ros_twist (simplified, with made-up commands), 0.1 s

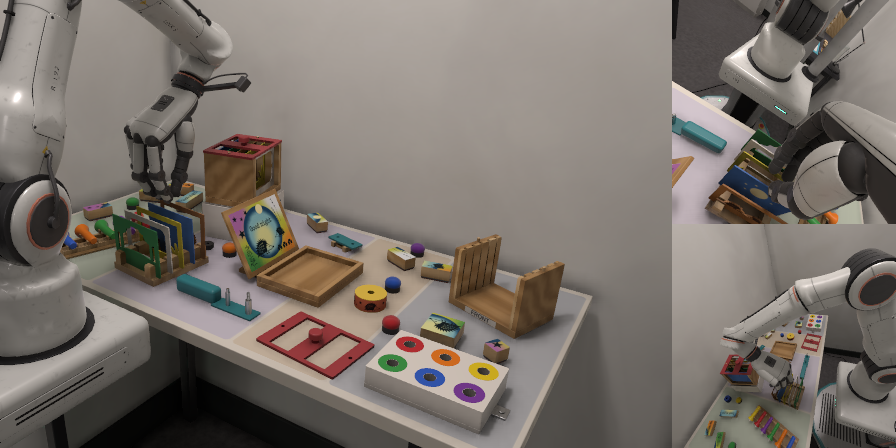R 443 114 159, 2 0 -100, -100 7 -2, 7, tips 21 53 177, 34 81 178, 9 80 178, -14 57 94, -30 56 84. Base. Camera -362 -746 581, 79 47 -39, 53 -85 5

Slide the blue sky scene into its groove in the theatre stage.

twist: {linear: {x: 0.003, y: 0.003, z: -0.013}, angular: {x: 0.00, y: 0.00, z: -0.04}}
gripper: {position: 0.007}
thumb: {thumb_x: 0.000, thumb_y: 0.000, thumb_z: 0.000}
index: {index_x: 0.000, index_y: 0.000, index_z: 0.000}
middle: {middle_x: 0.000, middle_y: 0.000, middle_z: 0.000}
ring: {ring_x: 0.000, ring_y: 0.000, ring_z: 0.000}
little: {little_x: 0.000, little_y: 0.000, little_z: 0.000}
cmd_vel: {linear: {x: 0.000, y: 0.000}, angular: {z: 0.00}}
